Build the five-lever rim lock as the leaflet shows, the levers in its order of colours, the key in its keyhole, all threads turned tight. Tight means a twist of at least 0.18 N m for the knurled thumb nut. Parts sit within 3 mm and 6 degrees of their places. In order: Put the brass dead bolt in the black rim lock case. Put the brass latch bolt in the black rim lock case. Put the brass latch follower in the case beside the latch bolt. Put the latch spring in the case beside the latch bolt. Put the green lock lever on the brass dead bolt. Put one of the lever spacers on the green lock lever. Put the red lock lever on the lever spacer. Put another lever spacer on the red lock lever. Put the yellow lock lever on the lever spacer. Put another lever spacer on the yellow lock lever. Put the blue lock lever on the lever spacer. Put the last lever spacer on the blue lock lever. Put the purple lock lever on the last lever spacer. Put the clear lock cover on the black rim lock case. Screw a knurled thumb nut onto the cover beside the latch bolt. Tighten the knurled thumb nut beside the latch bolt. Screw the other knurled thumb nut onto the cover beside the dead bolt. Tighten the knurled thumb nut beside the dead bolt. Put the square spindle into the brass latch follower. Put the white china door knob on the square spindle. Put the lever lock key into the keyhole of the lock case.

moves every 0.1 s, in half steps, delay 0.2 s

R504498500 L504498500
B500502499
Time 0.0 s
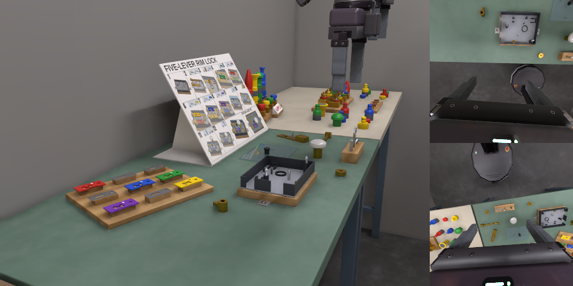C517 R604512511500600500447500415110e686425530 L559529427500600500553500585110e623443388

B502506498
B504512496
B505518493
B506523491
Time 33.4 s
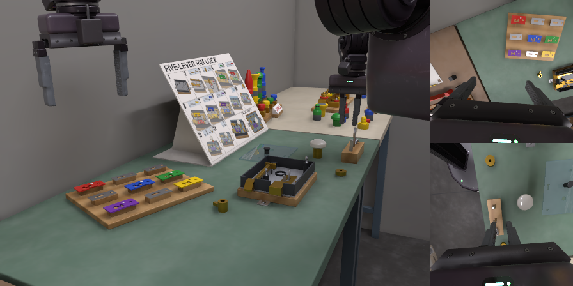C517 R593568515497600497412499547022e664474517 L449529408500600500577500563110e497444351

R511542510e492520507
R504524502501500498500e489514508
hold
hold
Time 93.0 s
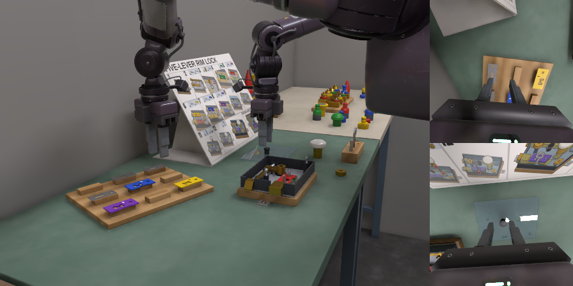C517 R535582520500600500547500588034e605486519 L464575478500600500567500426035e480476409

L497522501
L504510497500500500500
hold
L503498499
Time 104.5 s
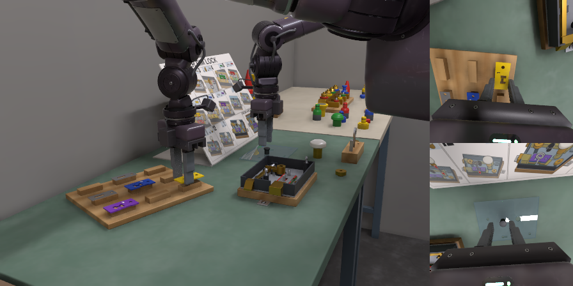C517 R535582520500600500547500588034e605486519 L482581454501600500566500425029e474478387

L614468493500478500500
L618478493500476500500e509490543
L620488494500476500500e513492558
L618496493501476498500e516500565
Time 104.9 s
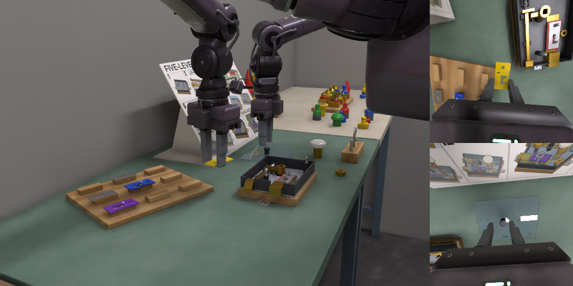C517 R535582520500600500547500588034e605486519 L502572452500600500575500434029e475475390

L612506492499478497500e520508571
L591518493498484499500e521516569
L565528495500490500500e518520557
L535532498501494498500
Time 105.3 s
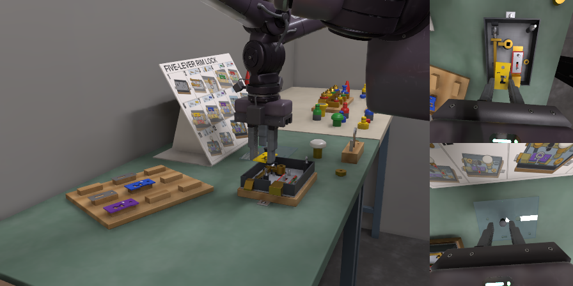C517 R535582520500600500547500588034e605486519 L527572451500600500586500448029e479475404

L510530498
L501518498
hold
hold
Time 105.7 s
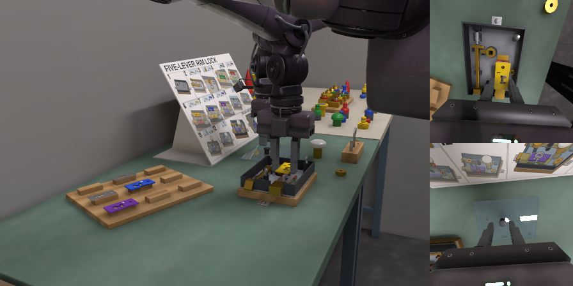C517 R535582520500600500547500588034e605486519 L536578451500600500588500453029e481479412

hold
L501500498
L501506498500502500500
L501510498
L501510498
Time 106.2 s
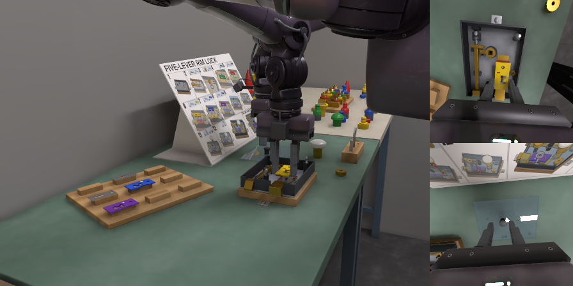C517 R535582520500600500547500588034e605486519 L536579451500600500588500453029e481480412

L503510499
L503510499
L503510499
hold
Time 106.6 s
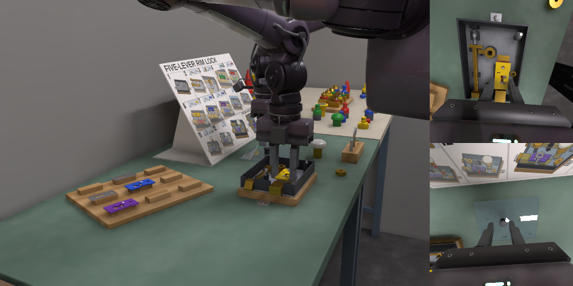C517 R535582520500600500547500588034e605486519 L536582451501600500588499452029e481481413

hold
L500500500
L500500500500500500510
L503500499502500501506
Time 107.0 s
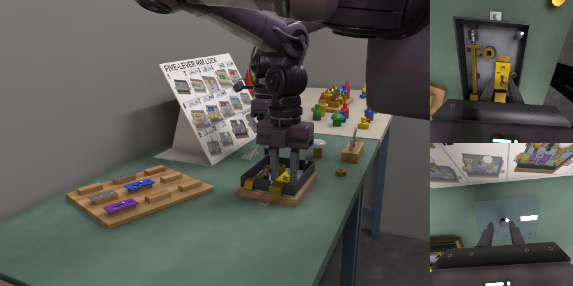C517 R535582520500600500547500588034e605486519 L536583451501600500588500452029e481482413

hold
L503498499500500500500
L501494498
L501476498
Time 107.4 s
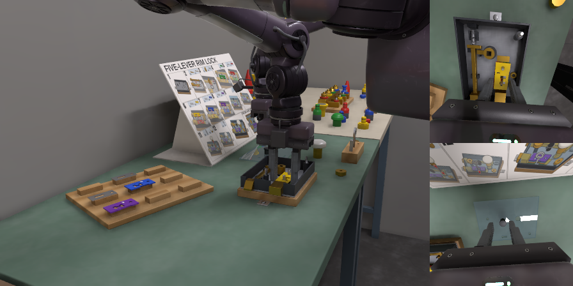C517 R535582520500600500547500588034e605486519 L536583451500600501588500452039e481482413

L496458500
L477448502500502500500
L453450505500504500500e486464452
L420458511500508500500
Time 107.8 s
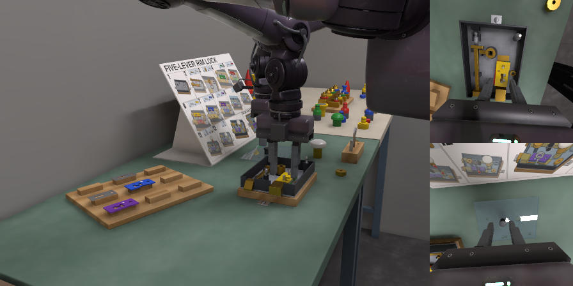C517 R535582520500600500547500588034e605486519 L536578451500600500588500452035e481480412

L393468515500510500500
L381478518500512500500
L378486518499514502500
L380490519499514502500e495494470
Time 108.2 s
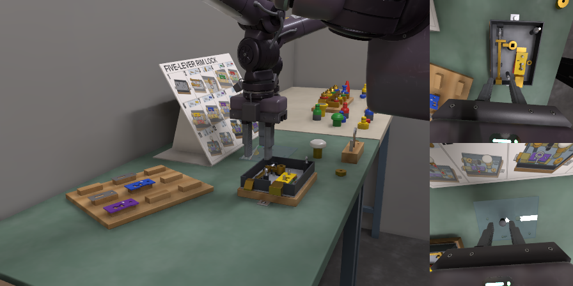C517 R535582520500600500547500588034e605486519 L519569453501600501585500447035e477474398

L380494519499516502500e498496486
L380498519502516501500e500498496
L380504519502516501500e501500507
L380508519501514503500e503504524
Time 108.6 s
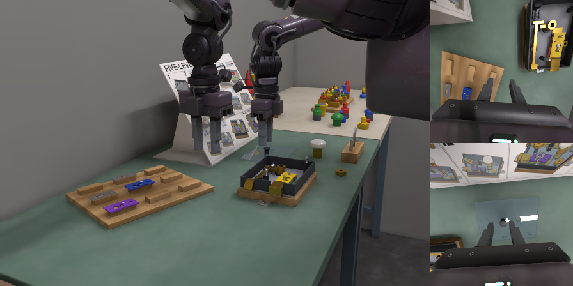C517 R535582520500600500547500588034e605486519 L492567458501600500579499438035e476473390

L383514519499514502500e505510539
L384520519499514502500e507516548
L392526517501512503500e509522556
L412536513501508503500e508536554
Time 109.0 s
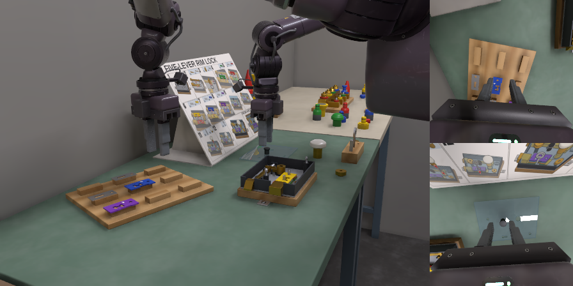C517 R535582520500600500547500588034e605486519 L464569462501600500571499430035e476473393

L438540511501506503500e507548548
L472538506
L496530503
L504514500
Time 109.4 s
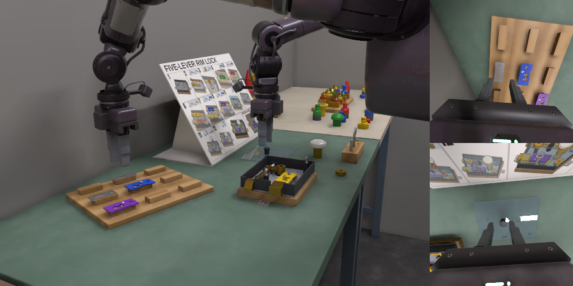C517 R535582520500600500547500588034e605486519 L444577465500600500566500425035e477480403

hold
hold
hold
L503508499500502500500
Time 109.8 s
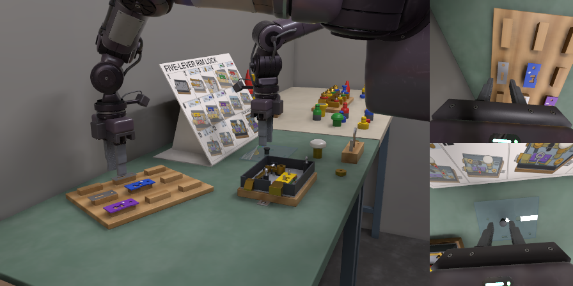C517 R535582520500600500547500588034e605486519 L443581466500600500566500425035e477483404

L504518497
L504518497
L504514497
hold
